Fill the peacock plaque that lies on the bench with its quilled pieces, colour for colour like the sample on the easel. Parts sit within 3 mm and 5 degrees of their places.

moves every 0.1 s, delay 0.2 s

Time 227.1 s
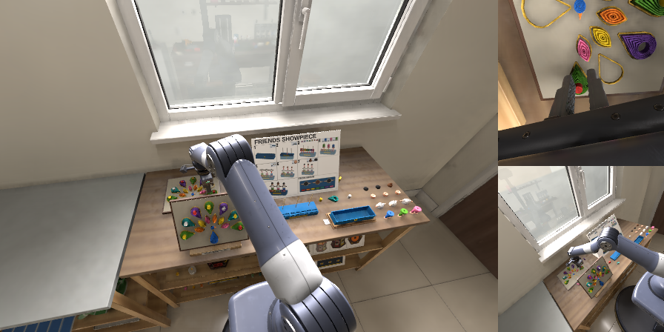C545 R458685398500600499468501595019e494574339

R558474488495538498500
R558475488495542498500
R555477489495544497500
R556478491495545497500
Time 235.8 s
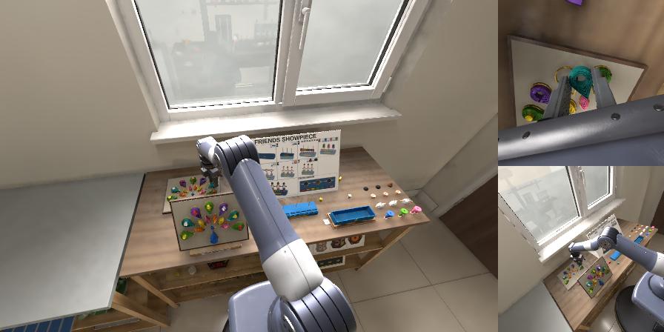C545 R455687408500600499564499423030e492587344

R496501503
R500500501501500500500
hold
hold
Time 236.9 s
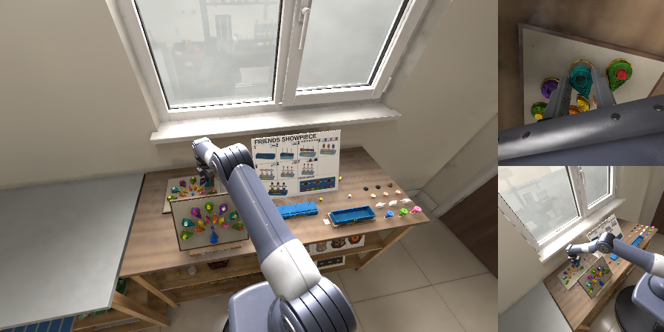C545 R453689410500600500564500423030e490591345

R502502499
R502505499
R502506499
R501505499
R501504499
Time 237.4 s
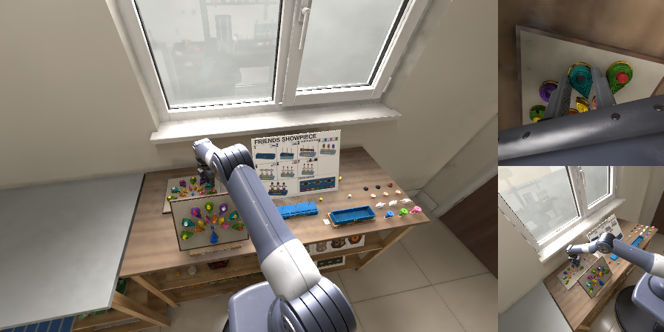C545 R453691410500600500564500423030e490592345

R501503499
hold
hold
hold
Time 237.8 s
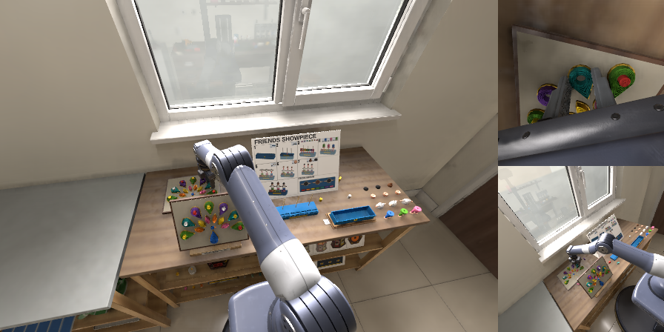C545 R453693410500600500564500423030e490593345

hold
R501500499
hold
hold
R501500499500500500515
R501500499500500500505
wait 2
R501496499
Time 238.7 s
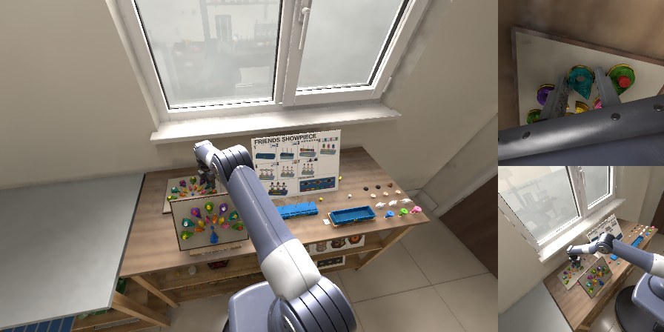C545 R453693410500600500564500423036e490593345

R501491499
R503488497
R508489494
R518488488499501500500
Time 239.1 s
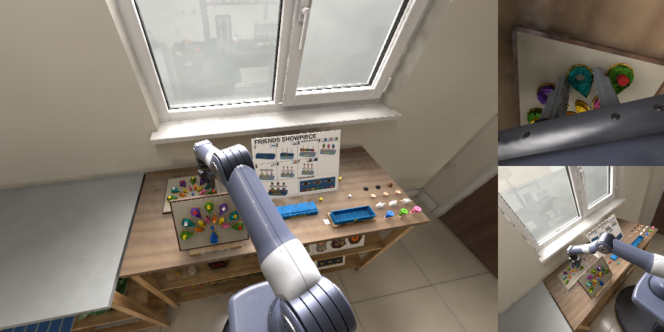C545 R453691410500600500564500423035e491590345

R529483481499502501500
R538478476498503502488
R545475473497505502500
R548475473496506503500
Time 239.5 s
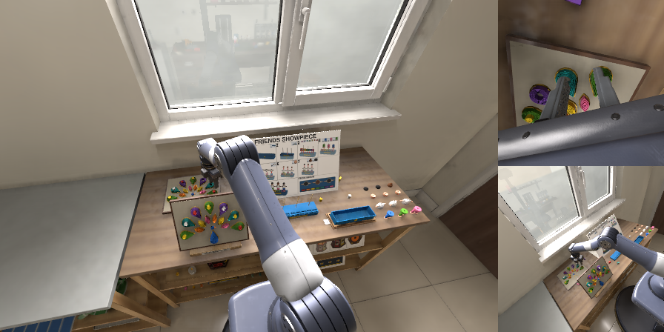C545 R463685403499600499562500422035e497575341

R550475475495508504500
R554477479494509504500
R555480483494509503500
R556484490495507502500
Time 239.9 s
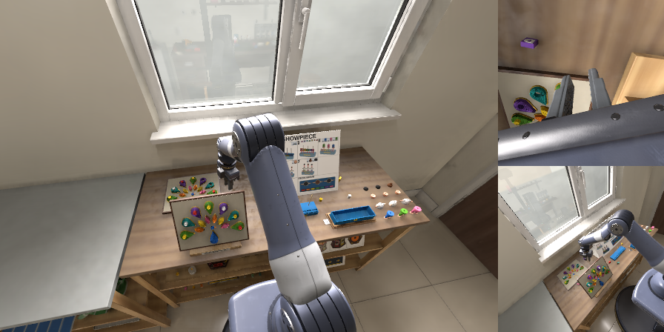C545 R483674393493600493554498416023e512559335

R557487497497505501500
R558492503499503499500
R561497508500502498500
R561501511502502497500
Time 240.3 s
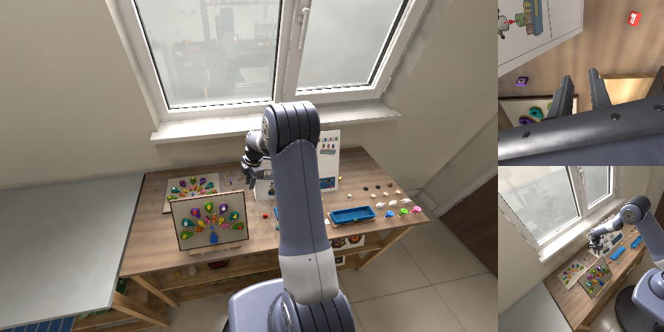C545 R508668389489599489545495411023e525553333

R561503512503502496500
R560505512503503496500
R560507511503504496500
R561508509503505496500
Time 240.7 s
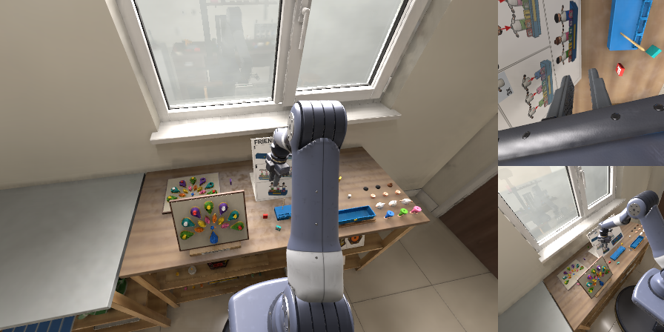C545 R534668394493599492542496410023e537555335

R559510505503506497500
R558513502503507497500
R555516498503507497500
R550518494502506497500
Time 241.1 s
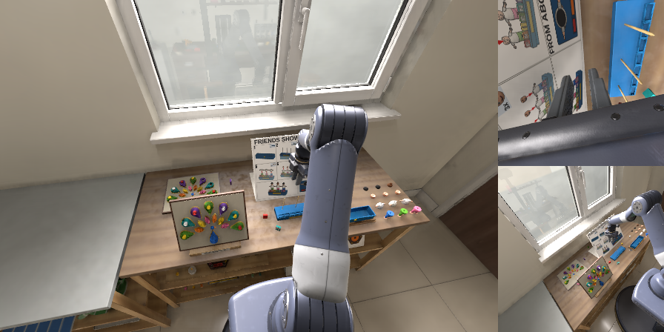C545 R560673397496600497535498406023e550560337

R542521488501505498500
R533523486501503499500
R524522485501502499500
R516517486
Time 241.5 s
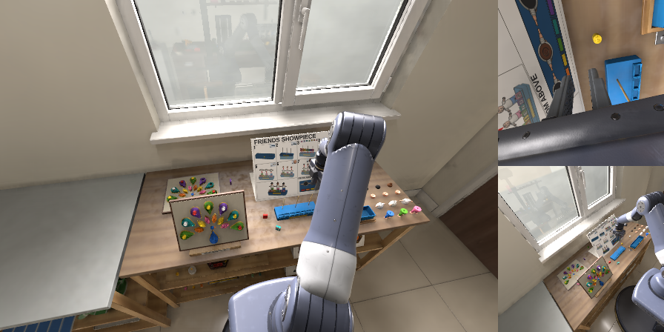C545 R581682394499600499526499404023e560565338

R508510490
R503505495
hold
hold
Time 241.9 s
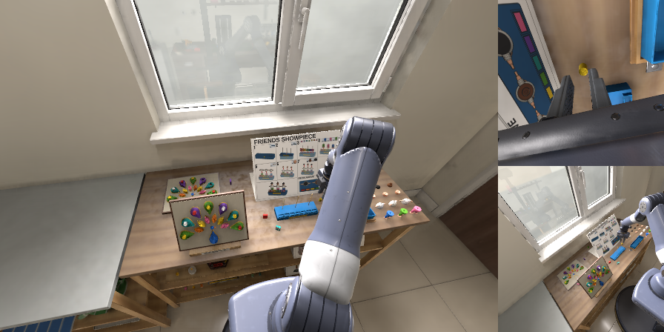C545 R587688389500600500525500403023e564567338

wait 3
R499499499
hold
R499499499
hold
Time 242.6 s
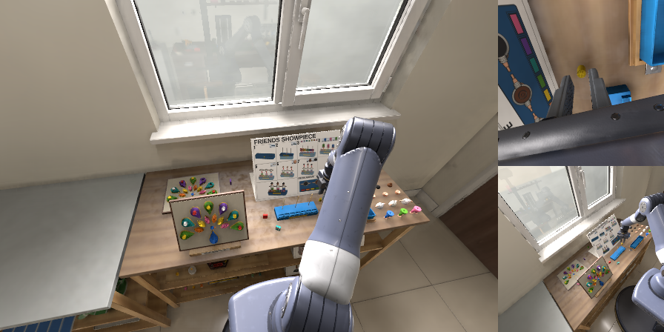C545 R586689389500600500525500403023e563567338

hold
R500507500
R500514500
R500514499
R500509499
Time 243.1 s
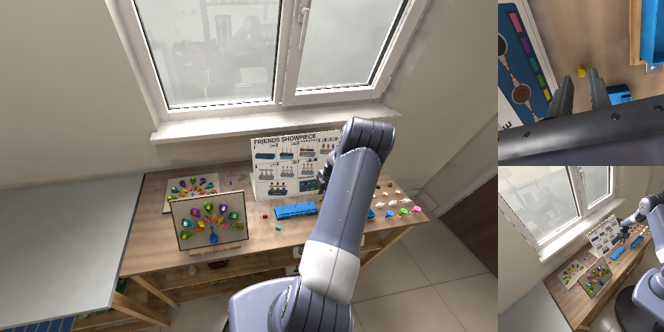C545 R586691389500600500525500403023e564569339

hold
R500501499
hold
R500499499501500500485
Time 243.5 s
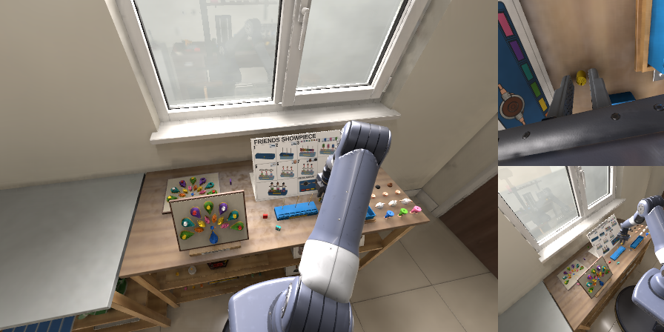C545 R586694389500600500525500403023e564570340

hold
R499499499500500500500
hold
hold
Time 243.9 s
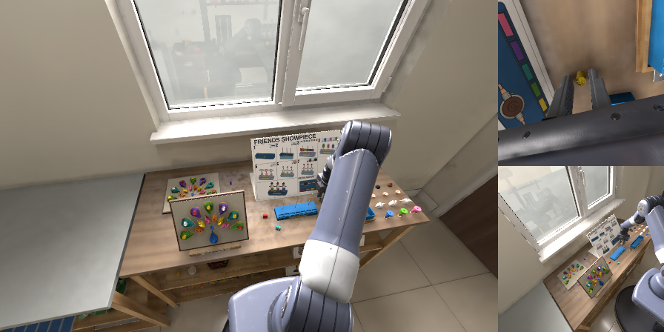C545 R586694389500600500525500403023e564570340

hold
hold
hold
hold
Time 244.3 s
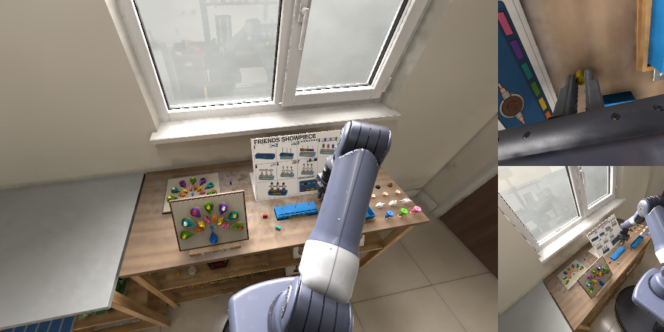C545 R586694389500600500525500403012e564570340

hold
R500494499500500500490
R500489499
R499484501500501499500
R495482503501501498500
R484475508503503496500
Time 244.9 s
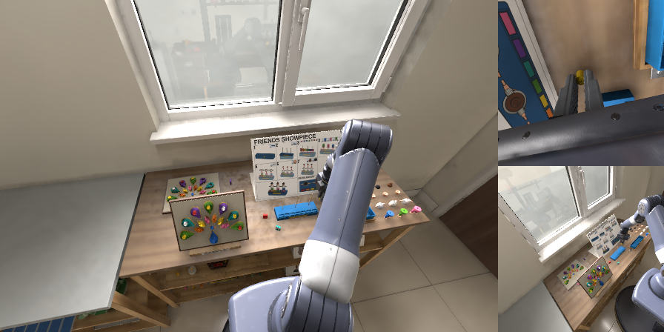C545 R586691389500600500525500403012e563568338

R471468514504505493500
R459468516505505492500
R451471515505505492500
R447476509
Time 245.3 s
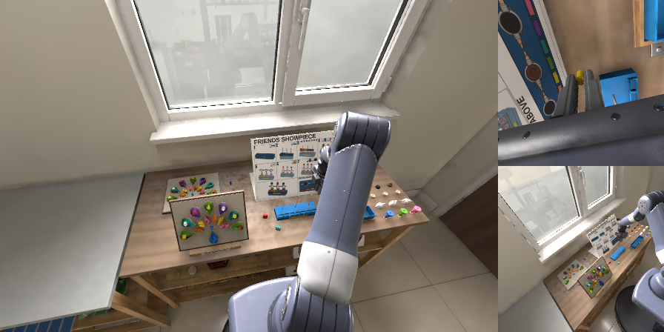C545 R577680394508600504520503402012e552559335

R445481503501499499500
R441484496499496503500
R438487490497494506500
R435490488496492508500
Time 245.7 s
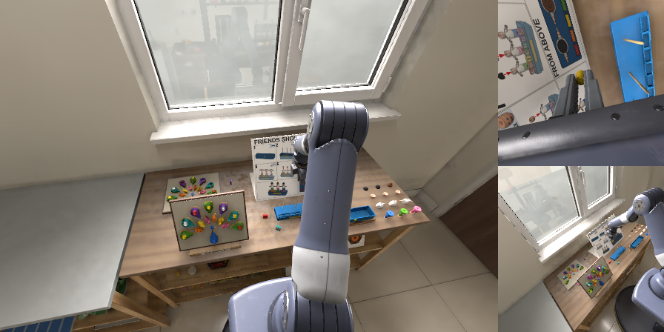C545 R554670397514599508518505402012e538552332

R436493487495490509500
R435496489495490510500
R435498493495492509500
R435501499496493508500
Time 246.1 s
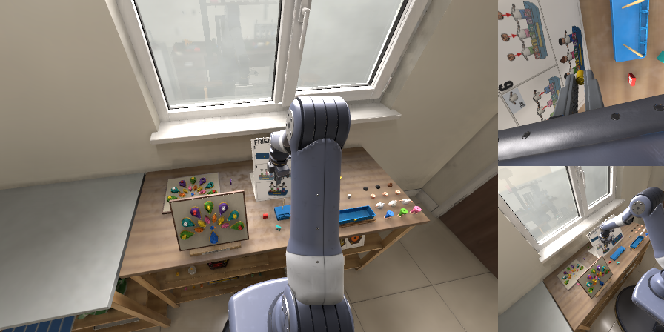C545 R526666393502600503530502405012e528550329

R436505504497494507500
R437510510497496506500
R439514514498497505500
R442518518499498504500
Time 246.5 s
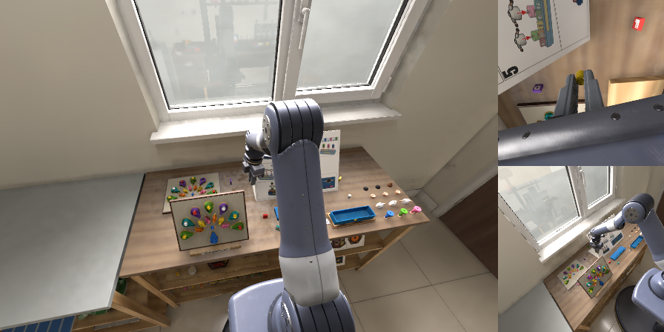C545 R497667393492600497539500408012e516556333

R444520520
R445523522500499502500
R449524522
R457522520
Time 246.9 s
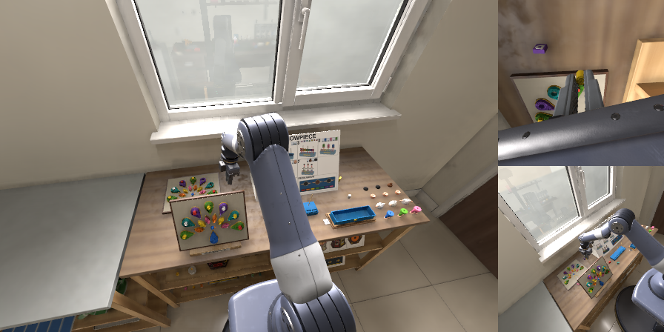C545 R472675401489599494541499409012e503571341

R468517516500500501500
R481511510
R490506505
R497501502
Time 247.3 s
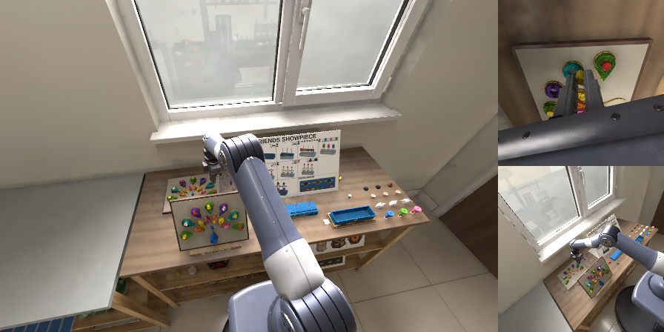C545 R454684409488599493542499409012e495587346

hold
hold
hold
hold
R502499500
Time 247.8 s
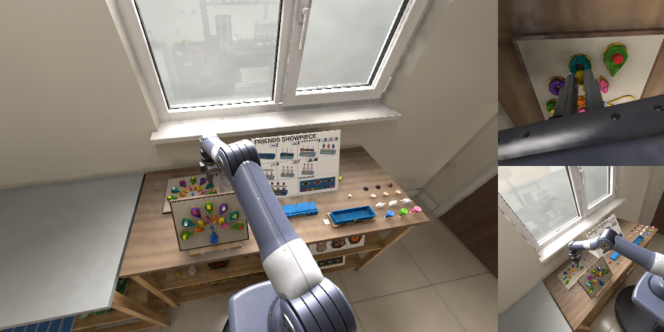C545 R453685410487599494542500409012e494588346

R503499500
hold
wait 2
R501502499
R501505499
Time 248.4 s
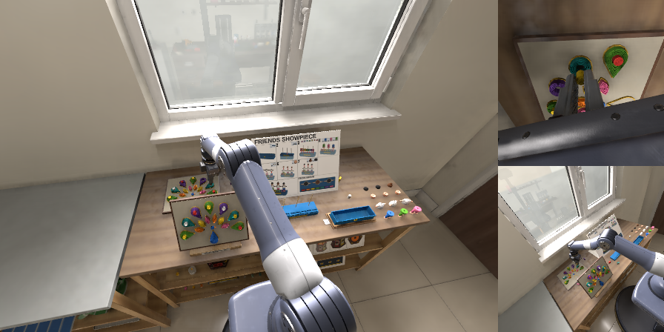C545 R453685410487599494542500409012e495588346

R501505499
R502503500
R502502500
R503502500
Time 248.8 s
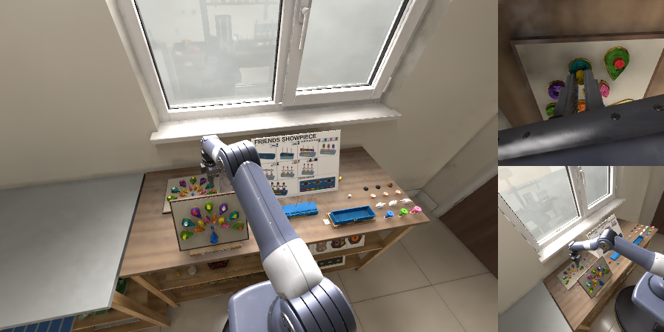C545 R453688410487599494542500409012e495590347

R502502500
R501502499
R500501499
hold
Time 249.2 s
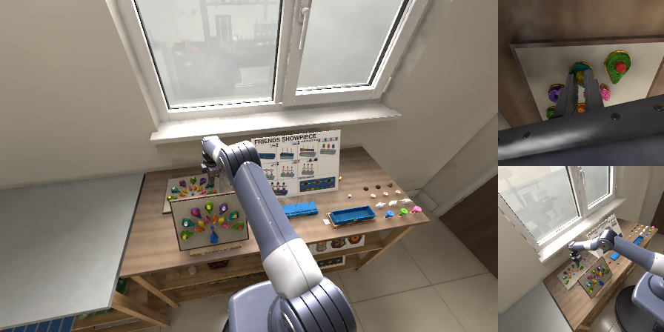C545 R454689410487599494542500409012e495590347

hold
hold
R500499499502500495500
R500499499504500491500
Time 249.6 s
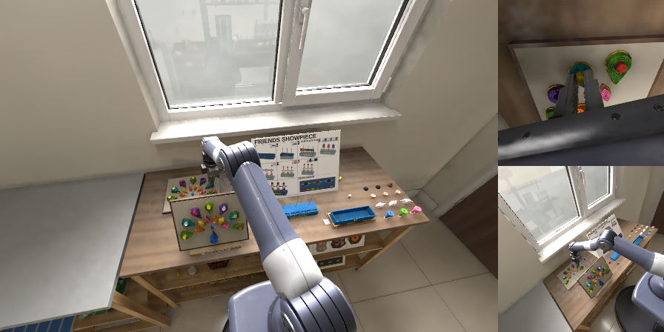C545 R454689410487599494542500409012e495590347

R500501499504500492500
R500503499503500495500
R501504500502500497500
R501502500501500499514
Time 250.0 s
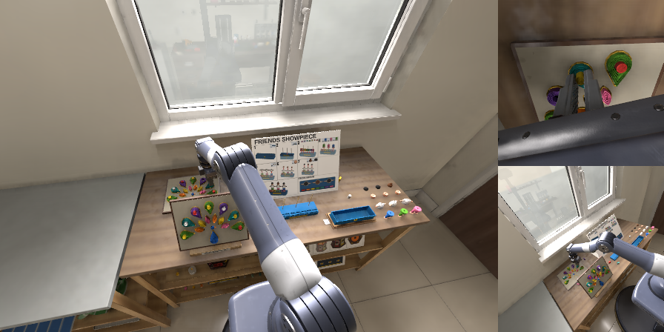C545 R453690410498600499542500409012e491591345

R501501499500500500506
hold
hold
hold
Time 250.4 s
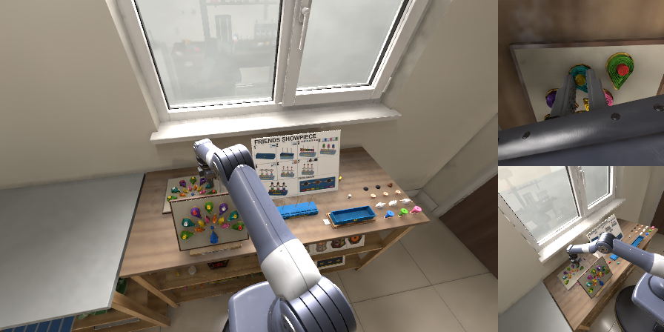C545 R454691410499600499542499409018e491592345

hold
R500493500
R501488499
R507487496
R515487493
R527480488
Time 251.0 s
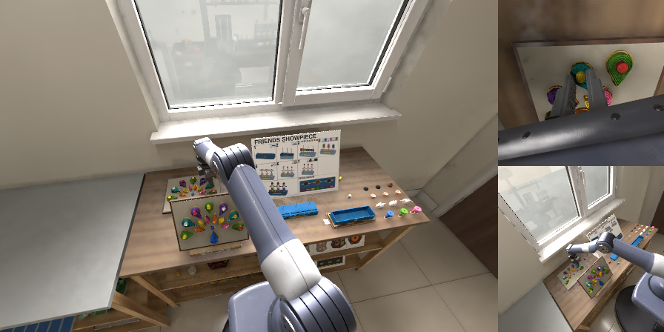C545 R454688410499600499542500409018e491589345

R538473483500500500505
R548468481499500500500
R553469480
R557471482498499500500
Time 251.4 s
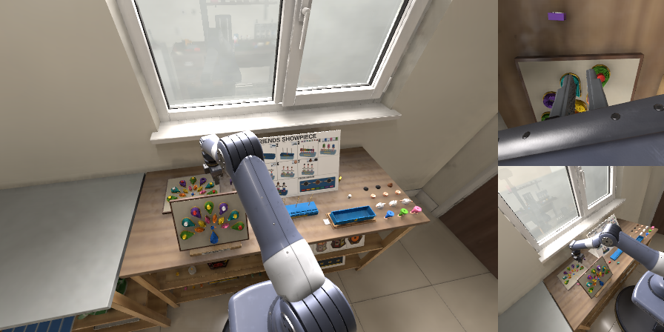C545 R466679404499600499542500409023e500571340

R558474484
R561478487498498500500
R562483489
R563488492498498499500
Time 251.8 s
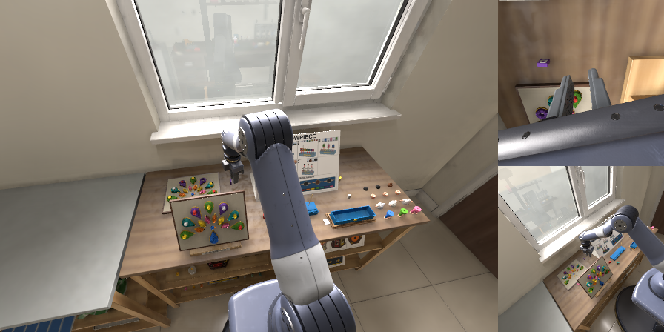C545 R491667397499600498543498410023e515556333

R565491495499497498500
R566495498500496498500
R566499499500495498500
R566503500501495497500
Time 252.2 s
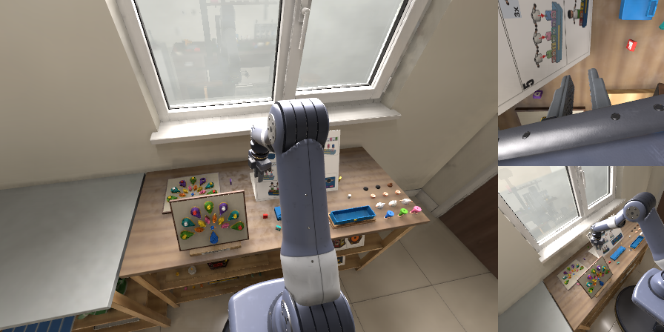C545 R519662394500600496547497412023e528551330

R567505502502495497500
R565507502503495496500
R565508503503495496500
R566510503504495496500
